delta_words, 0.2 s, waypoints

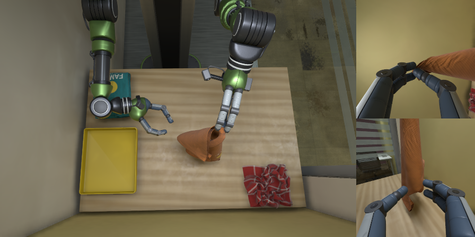R -36 813 159, 84 21 -51, -50 -8 -86, 31, tips 0 -25 145, 12 23 147, -12 23 146. L 117 548 106, -26 17 -95, 5 99 16, 0, tips 0 4 141, 12 -7 145, -12 -5 144. Base. Camera 1093, 1 97 22, 100 -1 0

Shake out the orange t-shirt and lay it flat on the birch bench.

R right 0 close 1t500500500i500500500m500501500 L right 0t500488494i500514493m500510495 B500500500
